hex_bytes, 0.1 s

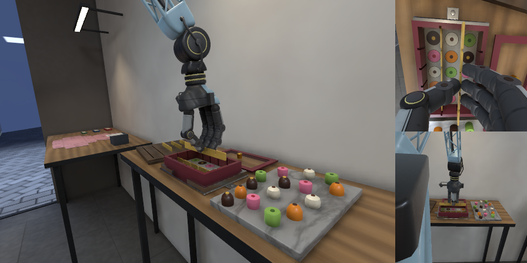R 8 146 572, 6 100 5, 80 -8 60, 0, tips 0 -13 175, 30 9 178, 0 9 178, -30 9 178. Camera 232, -1 18 98, 100 6 0

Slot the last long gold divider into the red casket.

7F3801807800800800FFF800800800800800800800800800800800800
